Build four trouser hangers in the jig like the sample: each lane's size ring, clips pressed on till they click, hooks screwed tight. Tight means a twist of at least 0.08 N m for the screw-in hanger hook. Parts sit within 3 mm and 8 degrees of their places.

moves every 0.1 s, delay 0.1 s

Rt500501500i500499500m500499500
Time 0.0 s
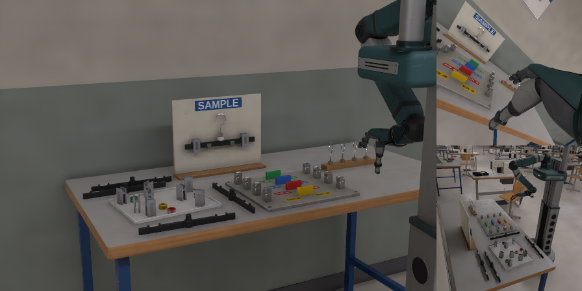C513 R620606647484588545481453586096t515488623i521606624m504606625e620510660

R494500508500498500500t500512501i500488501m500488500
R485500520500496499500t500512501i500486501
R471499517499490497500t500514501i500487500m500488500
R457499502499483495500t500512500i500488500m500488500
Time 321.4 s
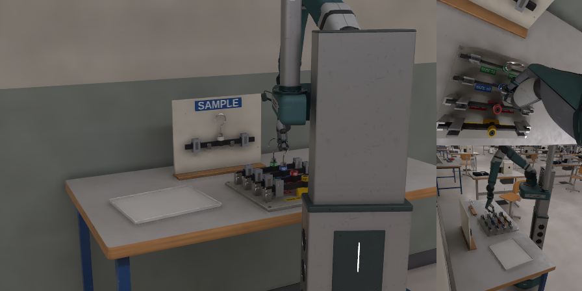C513 R559611704491580441512560579000t514543622i524548625m504549623e573468685

R501500500500510500500i496490495
hold
hold
Ri499489495
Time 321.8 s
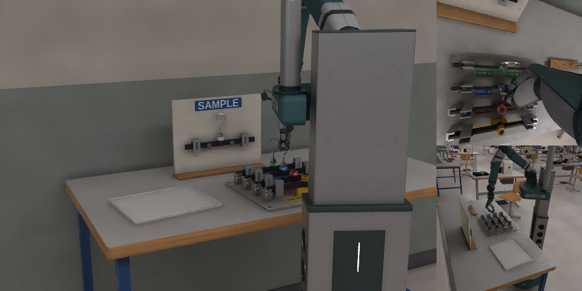C513 R559610704484580442521560577000t513543623i520549624m504550623e573467685

R502501500499502500500
R502501500499506500500
R502501500499509500500
R502500500500507500500t505517493
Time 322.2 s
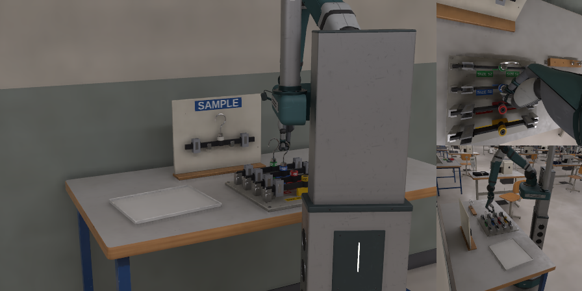C513 R558611704481580443525560576000t512542623i520548624m505550623e573467685

hold
hold
hold
R502501501499487500500t505516494
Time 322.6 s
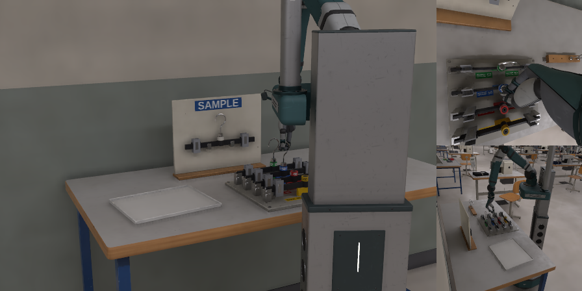C513 R558610704479580444528559576000t512542623i520548624m505550623e573467684

R501501501499474500500t504508497i500497498m500503500
R501501502499471500500t503491501i501513501m500510501
R501501502499473500500t502479502i501522501m500522503
R500500501499478500500t502477502m500520502
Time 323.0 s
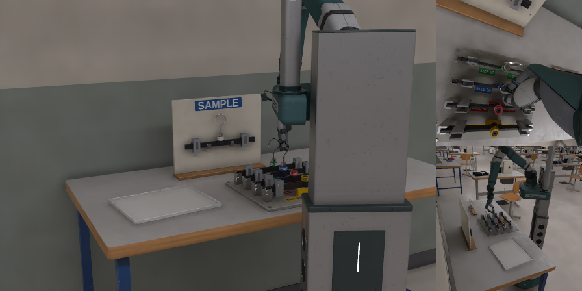C513 R559611705499580440501560580002t514539623i521555625m505556624e572468685

R499498500500482500500t500486501i500513500m499519502
R500498500500484500500m499518503
R500497501500486500500m499517503
R500493502500489500500m499516503
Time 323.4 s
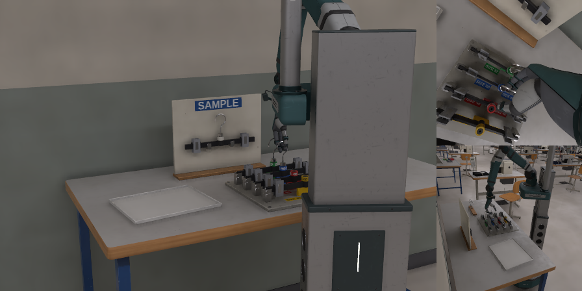C513 R560609704515580442480560577034t515521625i521572625m505568623e571467684

R500486503500493500500m499515503
R501474504m499513502
R506467501m500497500
R525476503500504500500m500491499
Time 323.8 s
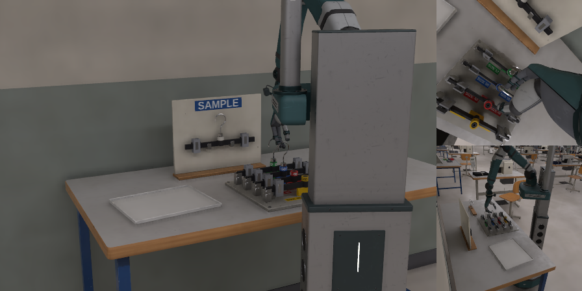C513 R560601705520580444473560575043t515520625i521573625m504583626e573460678

R545491507500510500500m500491499
R556500509499512500500
R557503510499512500500
R556503508500512500500
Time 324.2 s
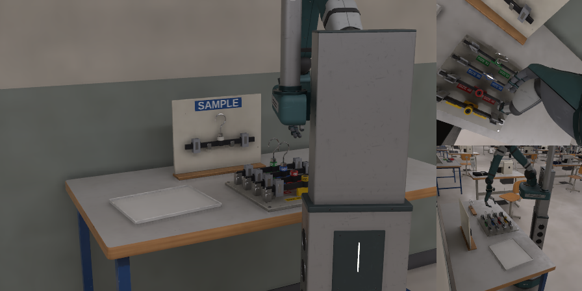C513 R579597708512580441484560578038t515520625i521573625m504574625e588459679

R556503508500512500500
R557503509500512500500
R557503509500511500500
R557503509500510500500
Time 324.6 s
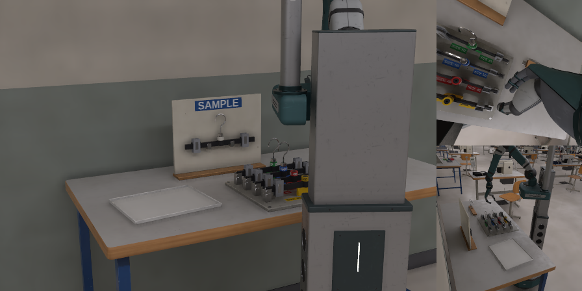C513 R603598711501580440499560580038t515520625i521573625m504574625e603461681

R557503508500510500500
R557503506500509500500
R557504503500508500500
R557504499501508500500
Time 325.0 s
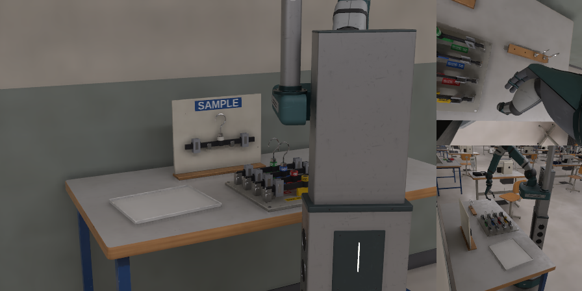C513 R628600713492579440510561579038t515520625i521573625m504574625e618465680

R556503493501508500500
R555503488501508500500
R554504483500508500500
R552504478500508500500
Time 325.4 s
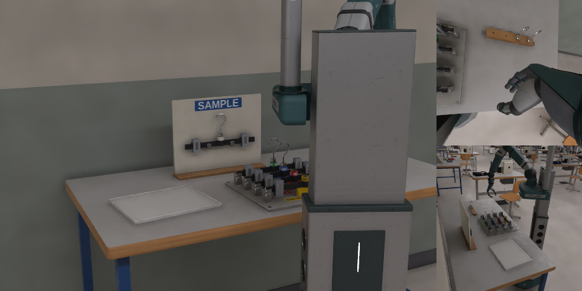C513 R652601709484580442520561577038t515520625i521573625m504574625e632469676

R550503473501507500500
R547502469501507499500
R544503466500508500500
R542503464500508500500
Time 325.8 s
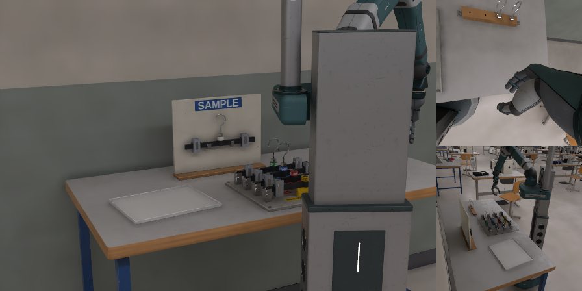C513 R673602697478580444530560574038t515520625i521573625m504574625e644471667

R540503461500507500500
R538503458500507500500
R535503456500508500500
R533503455500508500500
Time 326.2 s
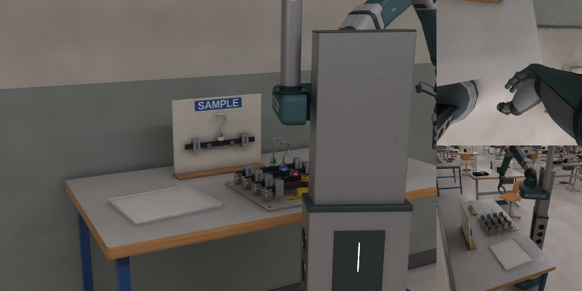C513 R690604679471580447538561570038t515520625i521573625m504574625e654473656

R532502454500508499500
R530502453500508499500
R529502452500508500500
R527502451500508500500
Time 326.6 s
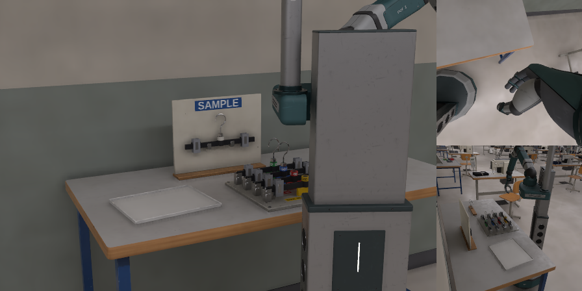C513 R703605658464580451547560565038t515520625i521573625m504574625e661476643

R526502450500508500500
R525502449500508500500
R524503449500508499500
R523502449500507499500
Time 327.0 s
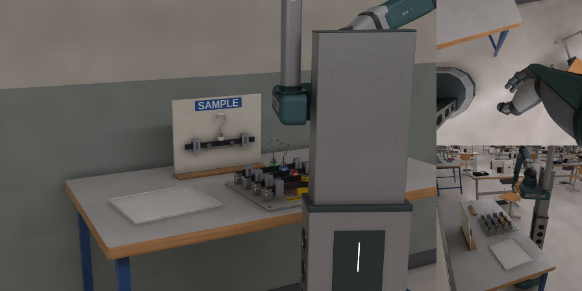C513 R714606636458580456554561558038t515520625i521573625m504574625e667480630

R523502449500507500500
R523502449500507500500
R523503449500506500500
R523502449500506499500
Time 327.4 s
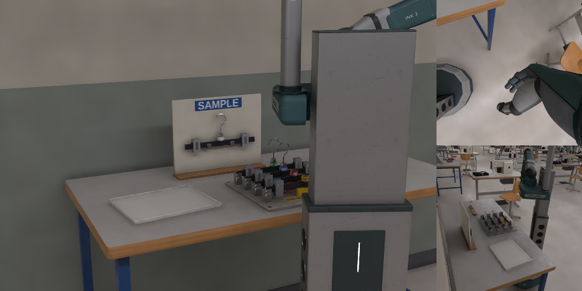C513 R723607614454580461560561552038t515520625i521573625m504574625e670486617

R522502450500505499500
R518501458500504500500
R513501469500503500500
R507501483
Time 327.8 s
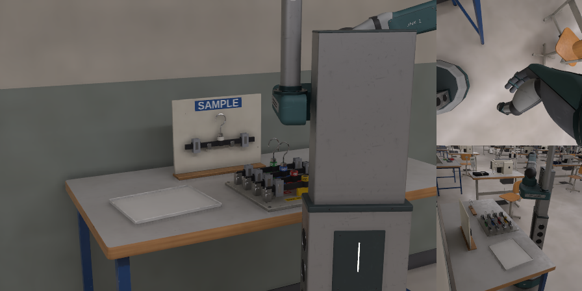C513 R731608594451580465564561547038t515520625i521573625m504574625e672494607

hold
hold
hold
hold
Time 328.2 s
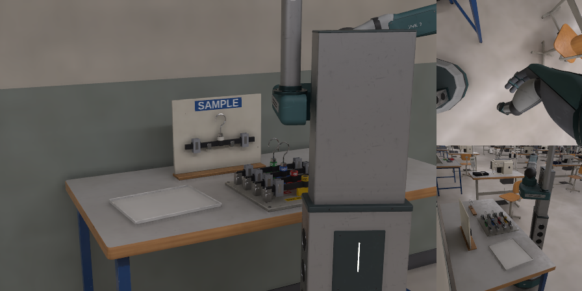C513 R732608591451580465564560547038t515520625i521573625m504574625e672495606

hold
B500500503
B500500508
B500500515
B500500521
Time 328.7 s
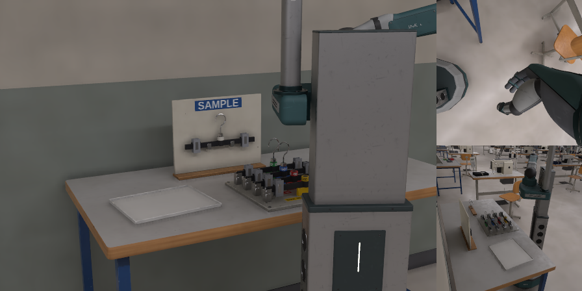C513 R733608593452580464564560548038t515520625i521573625m504574625e672495608

B500500527
B500500532
R501500501 B500500537
B500500543
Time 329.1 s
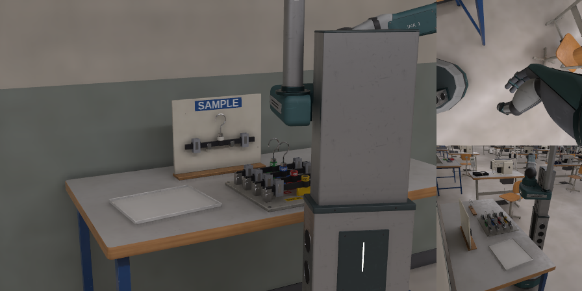C513 R733608605455580460559560553038t515520625i521573625m504574625e672495615

B500500548
B500500553
B500500557
B500500561
